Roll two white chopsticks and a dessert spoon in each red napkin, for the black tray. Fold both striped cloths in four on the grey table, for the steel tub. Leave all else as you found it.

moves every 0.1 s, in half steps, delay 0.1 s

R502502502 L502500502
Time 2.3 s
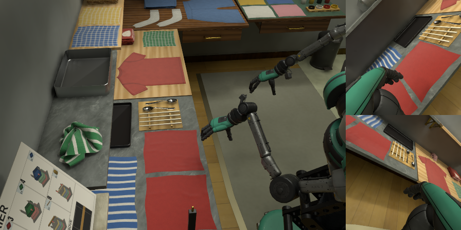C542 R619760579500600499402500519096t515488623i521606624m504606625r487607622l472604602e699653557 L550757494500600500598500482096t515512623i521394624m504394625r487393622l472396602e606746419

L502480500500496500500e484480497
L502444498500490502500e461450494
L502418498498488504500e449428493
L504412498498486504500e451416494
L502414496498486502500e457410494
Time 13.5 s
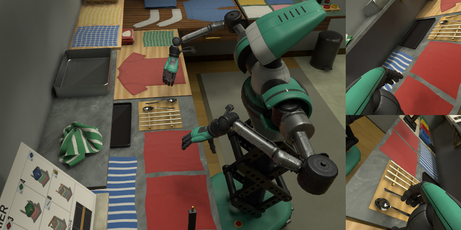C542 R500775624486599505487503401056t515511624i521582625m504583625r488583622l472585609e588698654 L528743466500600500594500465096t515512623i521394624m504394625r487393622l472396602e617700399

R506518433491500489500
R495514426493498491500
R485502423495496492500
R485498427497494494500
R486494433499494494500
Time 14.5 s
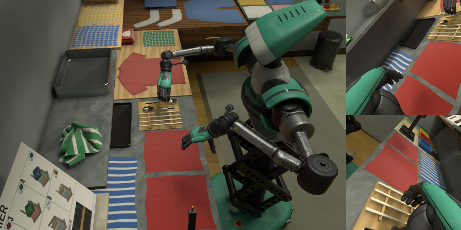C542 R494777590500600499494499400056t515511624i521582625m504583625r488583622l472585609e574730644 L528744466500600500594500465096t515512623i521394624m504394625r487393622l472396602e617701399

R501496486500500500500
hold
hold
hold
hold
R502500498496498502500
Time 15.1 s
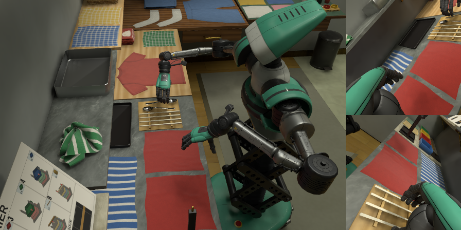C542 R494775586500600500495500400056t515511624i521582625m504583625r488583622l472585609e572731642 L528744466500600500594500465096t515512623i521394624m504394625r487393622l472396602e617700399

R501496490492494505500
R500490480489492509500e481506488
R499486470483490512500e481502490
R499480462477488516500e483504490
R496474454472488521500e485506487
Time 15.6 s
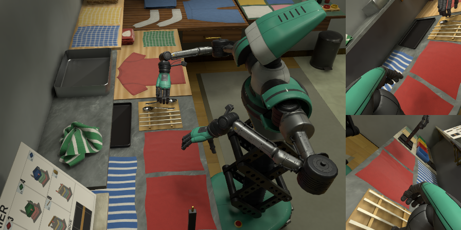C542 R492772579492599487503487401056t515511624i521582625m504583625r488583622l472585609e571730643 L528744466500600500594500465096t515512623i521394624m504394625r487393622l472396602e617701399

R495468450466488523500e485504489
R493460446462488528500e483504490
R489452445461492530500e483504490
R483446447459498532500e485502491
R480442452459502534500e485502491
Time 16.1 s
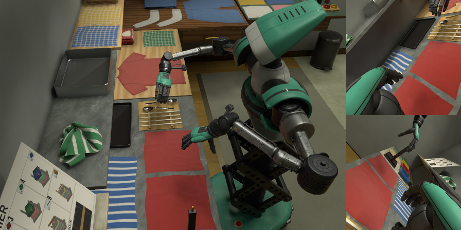C542 R488760563471584454518458411056t515511624i521582625m504583625r488583622l472585609e572727644 L528744466500600500594500465096t515512623i521394624m504394625r487393622l472396602e617700399

R474440460459510534500e485502491
R465438471461518534500e487502493
R461444486465524531500e487502493
R456454498470532527500e487502493
R449464513478540522500e489498495
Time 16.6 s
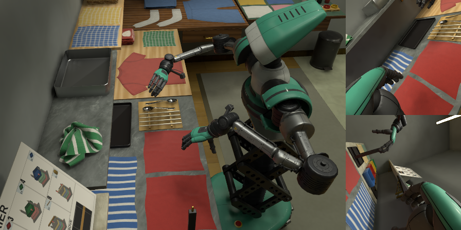C542 R476743556441554440519437425056t515511624i521582625m504583625r488583622l472585609e573724646 L528744466500600500594500465096t515512623i521394624m504394625r487393622l472396602e617700399

R448480523485546513500e489498495
R451494533492548505500e489500495
R455510538500548496500e488500495
R466524541505546486500e488498495
R478540542510544477500e486498495
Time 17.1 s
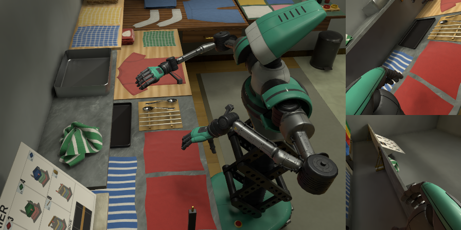C542 R463742564421550464491433426056t515511624i521582625m504583625r488583622l472585609e574722647 L528744466500600500594500465096t515512623i521394624m504394625r487393622l472396602e617700399

R490552543515538468500e483496493
R504562542519530462500e481494494
R516564539520522460500e479494492
R529566530522512456500e479496492
R544562520520504454500e479502490
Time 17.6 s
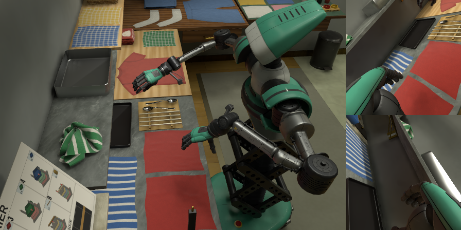C542 R462760577439580497450459424056t515511624i521582625m504583625r488583622l472585609e574719648 L528744466500600500594500465096t515512623i521394624m504394625r487393622l472396602e617700399

R557556511518494454500e481506490
R566548502516486456500
R572538495512482459500
R574528491508478461500
R571520489505476465500
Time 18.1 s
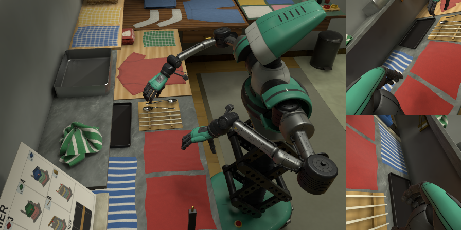C542 R479771578471595505449489415056t515511624i521582625m504583625r488583622l472585609e574717648 L528744466500600500594500465096t515512623i521394624m504394625r487393622l472396602e617701399

R567512488501476470500
R561506488497476472500
R553500489498478478500
R543498490496482482500
R533498493497486486500
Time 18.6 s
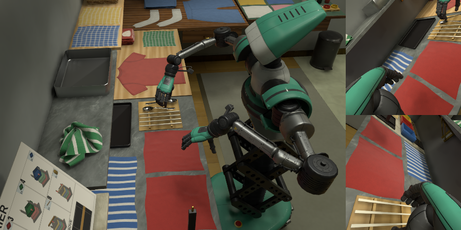C542 R495773575494600502468500405056t515511624i521582625m504583625r488583622l472585609e574716649 L528744466500600500594500465096t515512623i521394624m504394625r487393622l472396602e617701399

R524498496497490490500
R514500499500494496500
hold
R504500500
hold
hold
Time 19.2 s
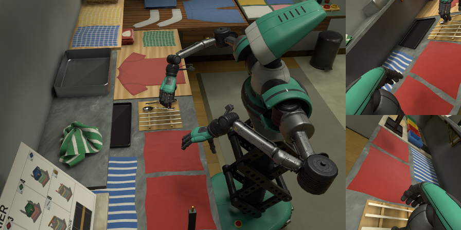C542 R500773574500600500474500403056t515511624i521582625m504583625r488583622l472585609e573717648 L528744466500600500594500465096t515512623i521394624m504394625r487393622l472396602e617701399

R487532491500486500500
R470562481500472500500e433552450
R464576475500466498500
R462572475500466500500
R466574475500466500500
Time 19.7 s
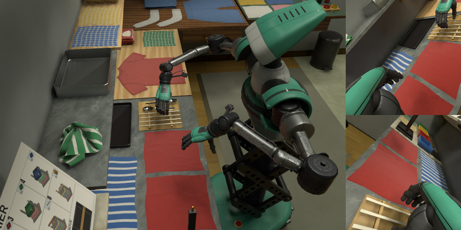C542 R493785570501600500494500400056t515511624i521582625m504583625r488583622l472585609e565724642 L528744466500600500594500465096t515512623i521394624m504394625r487393622l472396602e617701399

R470568477500468502500
R483542486500480502500
hold
R502500502
hold
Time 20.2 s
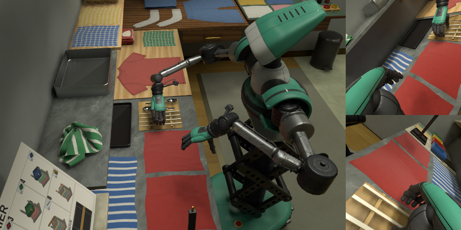C542 R487796566501600500512500401056t515511624i521582625m504583625r488583622l472585609e555732630 L528744466500600500594500465096t515512623i521394624m504394625r487393622l472396602e617701399

hold
hold
hold
R504500498
hold
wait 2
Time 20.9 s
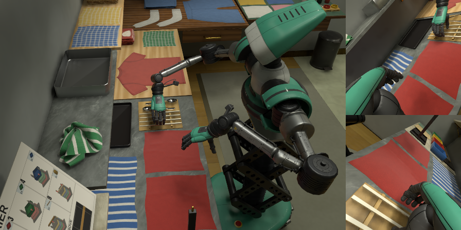C542 R487796566500600500512500401056t515511624i521582625m504583625r488583622l472585609e555732630 L528744466500600500594500465096t515512623i521394624m504394625r487393622l472396602e617701399

R502502502
R504508502
R506512499
R506512499
R504512500
R504512500
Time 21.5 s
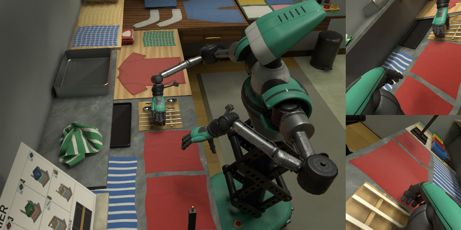C542 R488798566500600500512500401056t515511624i521582625m504583625r488583622l472585609e555733630 L528744466500600500594500465096t515512623i521394624m504394625r487393622l472396602e617701399

R506512499
R506512499
R506512499
R504512500
R504512500
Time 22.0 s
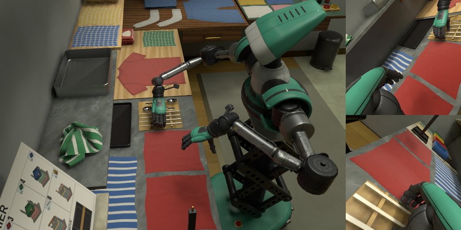C542 R488801565500600500512500401056t515511624i521582625m504583625r488583622l472585609e556734629 L528744466500600500594500465096t515512623i521394624m504394625r487393622l472396602e617701399

hold
hold
hold
R504500502t500505500i500495500m500495500r500495500l500496500
hold
Ri500495500m500495500r500495500l500496500
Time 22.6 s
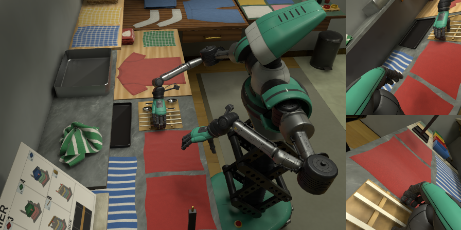C542 R488802565500600500512500401055t515512624i521581625m504582625r488582622l472584609e556735629 L528744466500600500594500465096t515512623i521394624m504394625r487393622l472396602e617701399

Rt500504500i500495501m500495500r500495500l500496500
Rt500504500m500495500r500495500l500496500
Rt500504500i500495500m500495500r500495500l500496500
Rt500504500i500494500m500495500r500495500l500496500
Rt500504500i500493500m500495500r500495500l500496500
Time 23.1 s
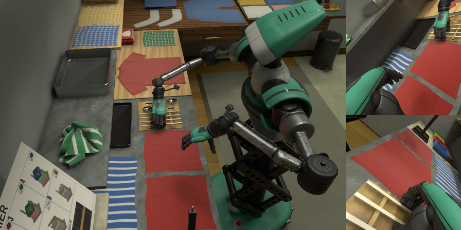C542 R488802565500600500512500401038t515519624i521573626m504573625r488573622l472577609e556735629 L528744466500600500594500465096t515512623i521394624m504394625r487393622l472396602e617701399

Rt500504500m500495500r500495500l500496500
Rt500504500i500494500m500495500r500495500l500496500
Rt500505500i500493500m500495500r500495500l500495500
Rt500505500i500493500m500495500r500495500l500495500
Rt500505500i500493500m500495500r500495500l500495500
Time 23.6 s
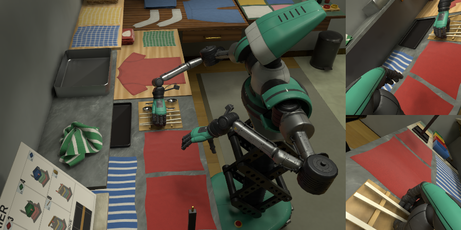C542 R488802565500600500512500401025t515524625i521564626m504566625r488566622l472571609e556735629 L528744466500600500594500465096t515512623i521394624m504394625r487393622l472396602e617701399

Rt500505500i500493500m500495500r500495500l500494500
Rt500505500i500493500m500495500r500495500l501494500
Rt500505500i500493499m500495500r500495500l501494500
Rt499501500i500497499m500495500r500495500l500494500
Rm500495500r500495500l500494500
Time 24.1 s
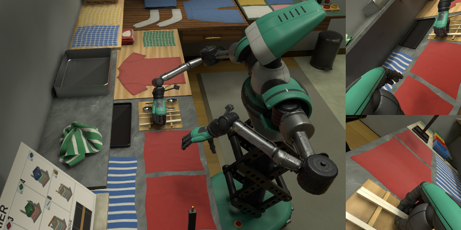C542 R488802565500600500512500401011t515530625i521555626m504558626r488559622l473562610e556735629 L528744466500600500594500465096t515512623i521394624m504394625r487393622l472396602e617701399

Rm500495500r500495500l500494500
Rt500505499i500497499m500500499r500493500l500493500
Rt501511498i500495499m500500499l500494500
Rt501515496i500493498m500500499r500498499
Rt501516495i499492497m500498499r500497499
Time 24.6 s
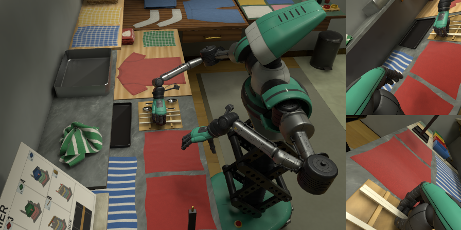C542 R488802565500600500512500401009t515530625i521554626m504554625r487552623l472552610e556734629 L528744466500600500594500465096t515512623i521394624m504394625r487393622l472396602e617701399

hold
Rt500513496i499491496r500497499
Rr501496498
Rm500498499
Ri499491497
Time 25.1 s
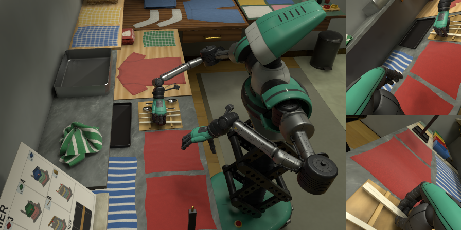C542 R488802565500600500512500401008t516531625i521555626m504554625r487551622l472550610e556735629 L528744466500600500594500465096t515512623i521394624m504394625r487393622l472396602e617701399

Rr500498499
hold
hold
R502494500r501497499
R502490500
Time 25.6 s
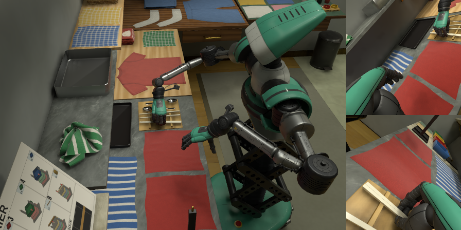C542 R488802565500600500512500401008t516531625i521555626m504554625r487551622l472550610e556734629 L528744466500600500594500465096t515512623i521394624m504394625r487393622l472396602e617701399

R502486500
R504482500
R504468500t499513496
R504458498500502500500e485486493
R511470485500514500500e492488499
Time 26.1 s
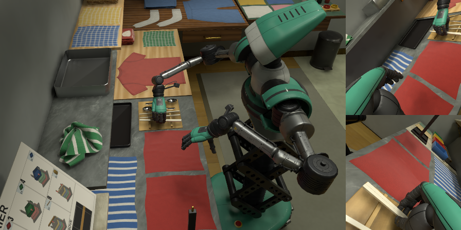C542 R488797565500600500512500401008t516531625i521555626m504554625r488551622l472550610e556733630 L528744466500600500594500465096t515512623i521394624m504394625r487393622l472396602e617701399

R520490472500526500500
R525500466500532500500
R525500464500534500500
R523500462500534500500
R523502462498534500500
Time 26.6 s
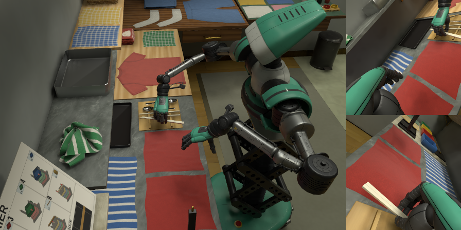C542 R493793557501600500487500401008t515531625i521555626m504554625r488551622l472550610e560730635 L528744466500600500594500465096t515512623i521394624m504394625r487393622l472396602e617700399

R525502464498534500500
R525500464500532500500
R525500464500532500500i500490496
R525500462500534500500
R525500462500534500500
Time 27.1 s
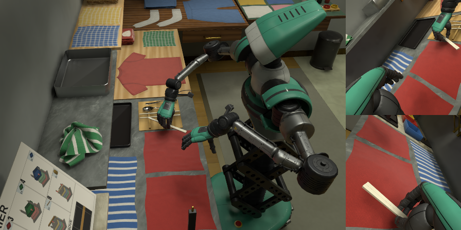C542 R498793548500600500461500408008t515531625i521555626m504554625r488551622l472550610e561731636 L528744466500600500594500465096t515512623i521394624m504394625r487393622l472396602e617700399

R523500462500534500500t499513496i499491497m500499500r500497498
R525502462500534500500
R525502464500534500500
R523500464500534502500
R523500464500534502500
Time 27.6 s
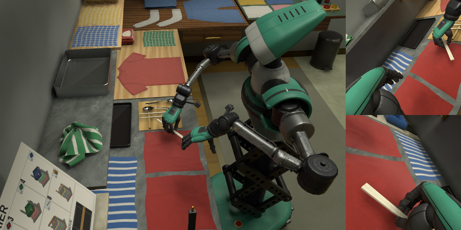C542 R503793538501600500434500425008t515531625i522554626m504554625r487551622l472550610e561736633 L528744466500600500594500465096t515512623i521394624m504394625r487393622l472396602e617700399

R525502462500532500500
R525502462500532500500e482532453
R525502462500534500500e481530449
R523500464500534500500
R525502464500532500500r501497499
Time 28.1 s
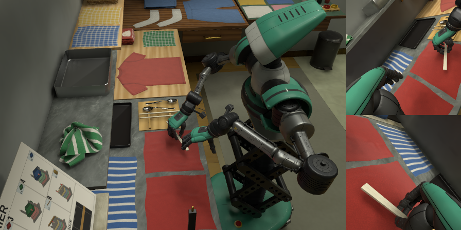C542 R509793528500600499414500448008t515531625i522554626m504554625r487551622l472550610e559745624 L528744466500600500594500465096t515512623i521394624m504394625r487393622l472396602e617700399

R525502462502532500500
R525502462502534500500
R521504466500532500500
R514516479500520500500
R507530493
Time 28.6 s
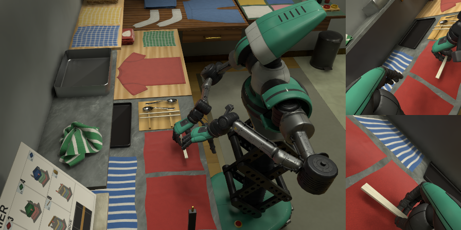C542 R514793518500600499403500477008t515531625i522554626m504554625r487551622l472550610e558754609 L528744466500600500594500465096t515512623i521394624m504394625r487393622l472396602e617700399

R504536502
R502534502
R502522500
hold
hold
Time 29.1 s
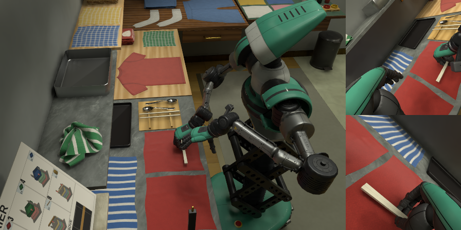C542 R515800517500600500402500480008t515531625i522554626m504554625r487551622l472550610e560756607 L528744466500600500594500465096t515512623i521394624m504394625r487393622l472396602e617700399

hold
hold
R502506502
R502510502m500499499
R504512502500502502500
R504512500500504502500i498490496
